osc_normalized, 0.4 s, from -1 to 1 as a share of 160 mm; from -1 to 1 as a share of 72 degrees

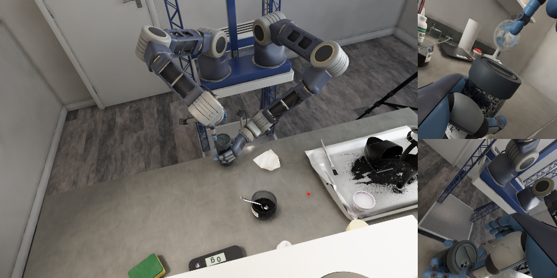R 634 -210 195, 0 1 -100, -93 38 0, 74, tips 13 -4 105, 18 83 106, 3 83 106, -11 84 102. L 635 -226 73, -16 -96 -21, -99 17 0, 39, tips 13 -16 103, 17 -80 106, 4 -55 105, -10 -63 101. Camera 1288 -267 853, -68 2 -73, 19 97 -15

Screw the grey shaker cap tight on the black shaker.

[-0.048, -0.178, 0.274, 0.000, -0.002, 0.373, -0.86, 0.000, 0.000, 0.000, 0.000, 0.000, 0.000, 0.000, 0.000, 0.000, 0.000, 0.000, 0.000, 0.000, 0.000, 0.000, 0.000, 0.000, 0.000, -1.00, -0.002, 0.222, -0.022, 0.007, -0.087, -0.022, 0.000, -0.197, 0.006, 0.000, -0.130, 0.009]
